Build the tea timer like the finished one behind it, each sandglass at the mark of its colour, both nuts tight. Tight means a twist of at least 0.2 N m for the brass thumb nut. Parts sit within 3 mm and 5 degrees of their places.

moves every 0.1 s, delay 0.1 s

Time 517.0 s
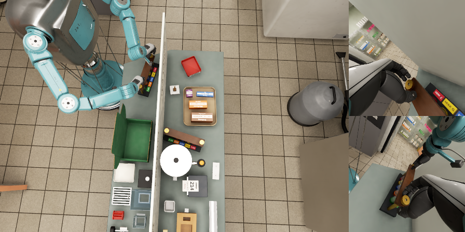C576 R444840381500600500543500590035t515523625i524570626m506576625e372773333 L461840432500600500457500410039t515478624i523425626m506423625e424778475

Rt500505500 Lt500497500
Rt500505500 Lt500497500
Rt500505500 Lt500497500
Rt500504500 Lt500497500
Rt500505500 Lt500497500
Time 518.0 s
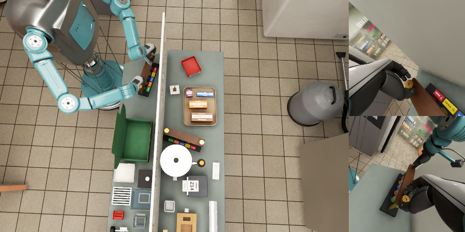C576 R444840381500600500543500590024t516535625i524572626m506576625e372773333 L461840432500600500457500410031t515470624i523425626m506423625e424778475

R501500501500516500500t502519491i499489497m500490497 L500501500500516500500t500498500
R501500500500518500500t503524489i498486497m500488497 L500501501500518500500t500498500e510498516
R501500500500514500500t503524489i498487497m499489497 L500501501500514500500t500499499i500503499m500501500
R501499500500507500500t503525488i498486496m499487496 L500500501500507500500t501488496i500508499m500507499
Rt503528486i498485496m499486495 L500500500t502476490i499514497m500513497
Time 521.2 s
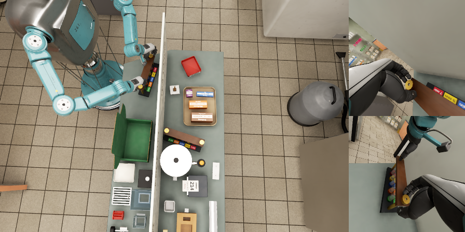C576 R444841381500600500574500568036t515522624i524572625m506574625e368770330 L461840432500600500436500423034t515478624i523428625m506429625e428778482

R506499501500487500500 L501500499500493500500
R506499500500489500500 L501499499500494500500
R504499501500491500500 L501499500500496500500
L500500500500498500500
L500500500500499500500
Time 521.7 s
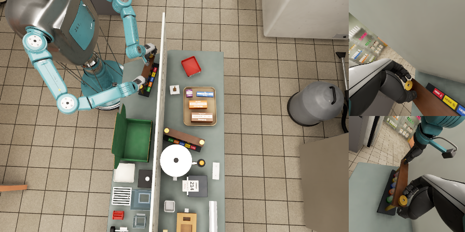C576 R447840381500600500559500581036t515522624i524572625m506572625e372771332 L461840432500600500444500417035t515478624i524428625m506428625e427778479

R500500500
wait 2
R499500501t500504500i500496500m500495500 Lt500495500i500505500m501505500
L499500501
Rt500504500i500496500 Lt500495500i500505500m500505500
R499501500t500504500i500496500m500495500 Lt500496500i500506500m500505500
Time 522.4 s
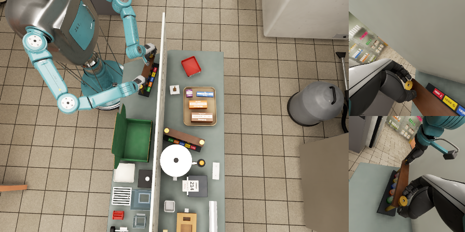C576 R446840381500600500558500581030t515524624i524569625m506569625e373771332 L461840432500600500445500417029t515475624i524431626m507431625e426778479

Rt500504500i500496500m500495500 Lt500496500i500505500m500505500
Rt500504500i500496500 Lt500496500i500506500m500501500
Rt500501500i500496500m500495500 Lt500496500i500501500
Rt500499500i500495500m500501500 Lt500494498i500504498m500505498
Rt501507498i500498499m500497498 Lt501482494i499510497m499512496
Rt502521494i499492497m500491496 Lt502476491i498514495m499515494
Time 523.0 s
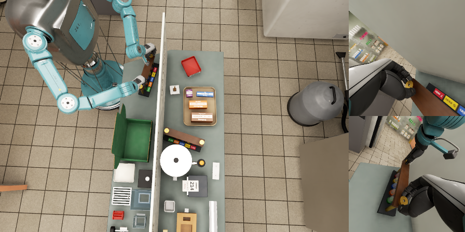C576 R446840382500600500558500581022t515527625i524564626m506564626e372771332 L461840432500600500445500417020t515470624i524437625m507434626e427778479

Rt504532488i498487495m499485494
Rt503525491i498489496m499488495 L499500499500501500500t502476491m500515494
R500499500i498488496m499488495 L499500499500507500500t503474490i497513496m500516494
Rt504527489i497486495m500486494 L499500500500514500500t503471488i497515495m499517493
Rt505530487i497485494m500485493 L499500500500518500500t504468486i497517494m498519492
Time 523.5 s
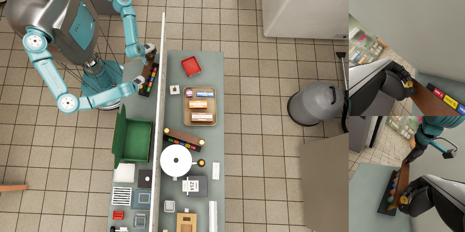C576 R446841381500600500558500581017t514531624i524563625m506563625e372771332 L461840432500600500439500420017t516468624i524438625m507435626e427778480

R500500500t505533485i497483494m499483492 L499501499500517500500i497518493
L499501500500511500500t501468486
Rt506532486
Rt507532486
hold
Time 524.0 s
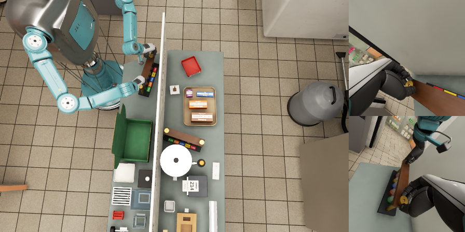C576 R446841381500600500558500581016t513531624i524563625m506562625e372771332 L461840432501600500425501434015t519468624i524438625m505437625e430778486

Lt498468485
L499500499500504501500
L499500499500511501500
L499500500499516500500
L500500500499518500500t497469486e508495516
Rt508532485 L500500500500515500500
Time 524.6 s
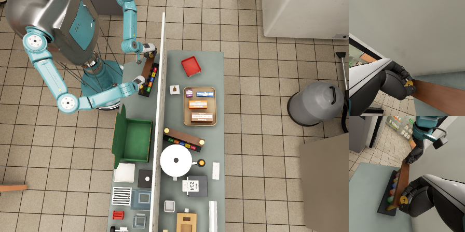C576 R446841381500600500558500581016t513531624i524563625m506562625e372771332 L461840432500600500416500446014t521467624i523438626m504438625e431778489

Lt494469486m501515493
hold
L499500500t492470486
hold
L499500501500502500500
Rt508532485i496482493 L499500501500510500500t492470486m501517492
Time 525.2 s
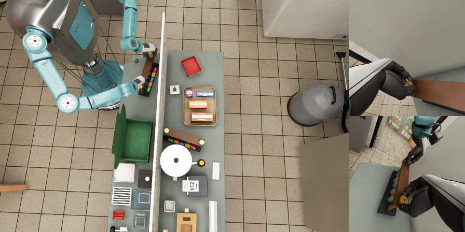C576 R446841381500600500558500581016t513531623i525563625m506562625e372771332 L461840432500600500411500455013t520467623i524440625m504437625e433777492

L500500501500517500500
L499500501500514500500
Lt490471486i498514494m501518491
hold
L500500502500501501500
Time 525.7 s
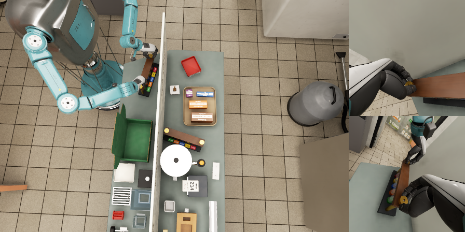C576 R446841381500600500558500581017t513531623i523563625m506562625e372771332 L461840432501600500404501471012t521466623i524441625m505436626e434776496

Rt509532486 Li499501500m498519491
Li500497502
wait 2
Lt497480491m498517492
L502500505t497492497i500499500m499507498
Lt500501500m500499500
hold
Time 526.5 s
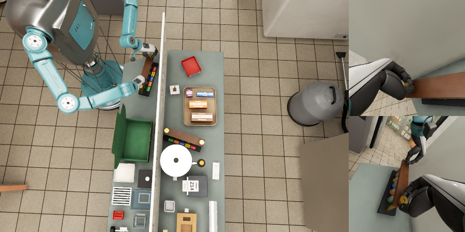C576 R446841382500600501558500582017t513532623i523564625m506562625e373771333 L460840431500600499404500472007t517464623i522451621m507435626e434776496

Lt499501500i500497501m500498500
Lt499502500i500496501m500498500
Lt499506500i501491502m500496500
Lt498513500i501482503m500491499
Lt498512501i502477504m499493499
Lt499508501i502471504m499497499
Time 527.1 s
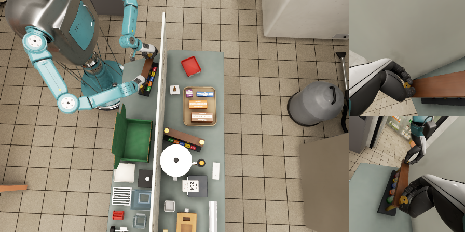C576 R446841382500600501558500582017t513532623i523564625m506562625e373771333 L460840431499600499404499473018t516471623i522448620m508429626e434776496

L501500501i501484502m499501500
Rt510532486 Li500497501
Li500504500
Li500505500m500501500
hold
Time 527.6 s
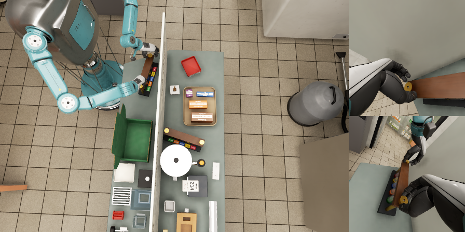C576 R446841382500600500558500582017t514531624i523564625m506562625e372771333 L461840432500600500404500472039t515479624i524425625m506426625e434776497

L500500500500499500500
L500500500500497500500
L500499500500495500500
L500499499500495500500
L500499500500496500500
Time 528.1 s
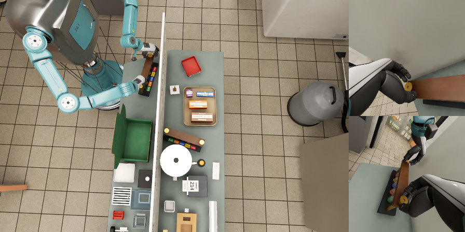C576 R446841382500600500558500582017t514531624i523564625m506562625e372771333 L461840432500600500406500467037t515479624i524427625m507427625e434776496

L500500500
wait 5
L499500499
hold
hold
hold
L497500502
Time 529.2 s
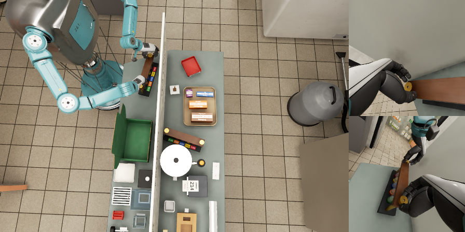C576 R446841382500600500558500582017t514531624i523564625m506562625e372771333 L461840432500600500406500465037t515479624i524427625m507427625e434777495

L495500504t500494499i500503499m500503499
Rt511532486i497481493 L496500504t500499500i500501500m500501500
Lt500493499i500503500m500504499
Lt500502501i500500501m500499501
hold
Li500499500
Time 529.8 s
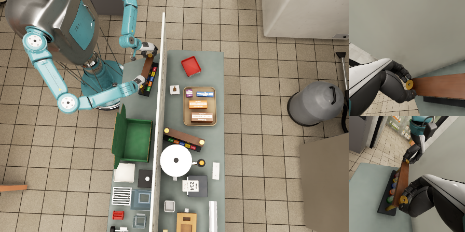C576 R446841382500600500558500582017t514531624i523564625m506562625e372771333 L459840433500600500406500465033t515477624i524429625m507429625e434777496

Lt500496500i500505500m500505500
L501500500
Lt500494500i500505500m500506500
Lt500495500i500505500m500505500
L500500499t500496500i500505500m500505500
Lt500496500i500503500m500501500
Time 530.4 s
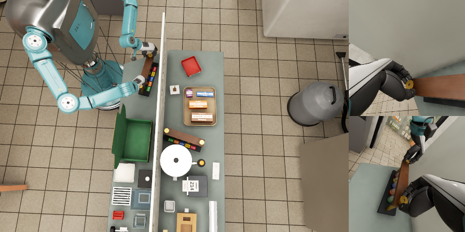C576 R446841382500600500558500582017t514531624i523564625m506562625e373771333 L460840433500600500406500465023t515472624i524434626m507434626e434777496

Lt500493498i499503499m500504498
Lt502480493i498509496m499510495
Lt504469486i497516494m499516492
Lt504467485i497517493m499517492
Li497518494
Lm499517493
L500499500500504500500e503496503
L500499500500511500500e505494509
